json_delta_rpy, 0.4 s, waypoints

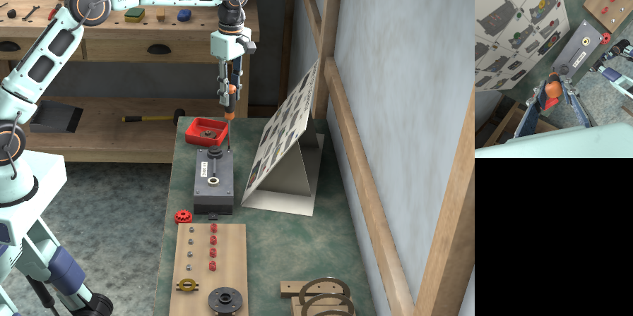R 477 408 247, 0 -1 -100, -45 -89 0, 32. Base. Camera 799 -1054 1051, -16 81 -56, 98 22 3

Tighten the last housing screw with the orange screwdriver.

{"arm": {"position": {"x": -0.2, "y": 0.5, "z": -3.6}, "rotation": {"roll": 0.1, "pitch": 0.0, "yaw": -54.9}, "grip": 0.16}, "base": {"forward": -0.1, "left": 0.2, "turn_left": 0.0}}
